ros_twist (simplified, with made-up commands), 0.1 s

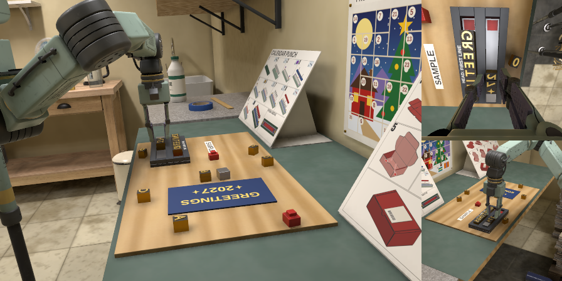R 556 149 925, 0 0 -100, -100 -1 0, 31. Camera 584 -831 1177, 12 95 -28, 99 -14 -7

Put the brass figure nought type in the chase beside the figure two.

twist: {linear: {x: -0.036, y: -0.020, z: 0.021}, angular: {x: 0.01, y: 0.00, z: 0.84}}
gripper: {position: 0.034}
